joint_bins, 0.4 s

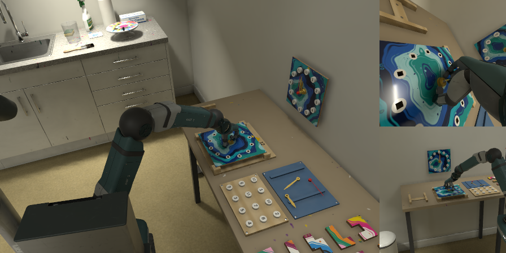R joints 55 24 97 20 -7, 434 -513 19, -5 -5 -100, 65 -76 0, 17, tips 17 24 106, 17 69 108, 7 43 74. Torso joints 423. Base. Camera -504 -276 872, 79 -5 -61, -13 -99 -9

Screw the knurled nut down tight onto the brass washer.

128 128 128 128 128 28 128 128 128 129 129 128 128 128 128 128 128 128 128
